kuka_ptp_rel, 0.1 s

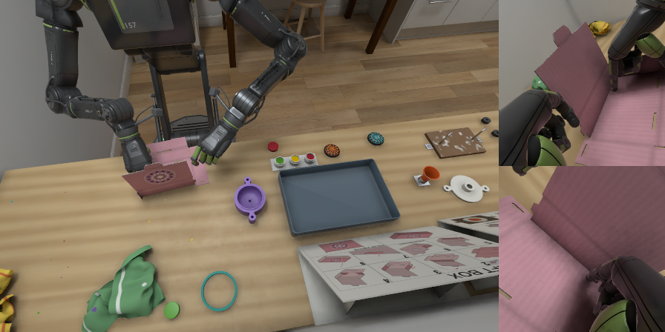R joints 30 22 -50 109 14 -81 41, 466 -52 12, 1 0 -100, 97 24 1, 73, tips 15 -13 122, 15 106 124, 6 44 74, -10 40 66, -21 39 60. L joints 32 51 -46 108 73 -40 -8, 468 128 63, 8 -33 -94, -68 67 -29, 40, tips 15 -9 115, 15 -84 116, 6 -43 75, -10 -40 66, -21 -39 60. Torso joints 370. Base. Camera 920 207 749, -51 7 -86, 14 99 0

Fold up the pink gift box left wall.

R: PTP_REL {A1 -0.03, A2 -0.02, A3 -0.02, A4 -0.12, A5 -0.03, A6 0.12, A7 -0.01}
R: GRIP(71.7)
L: PTP_REL {A1 1.39, A2 -0.68, A3 -0.79, A4 -1.05, A5 2.25, A6 -1.84, A7 -4.61}
L: GRIP(39.6)
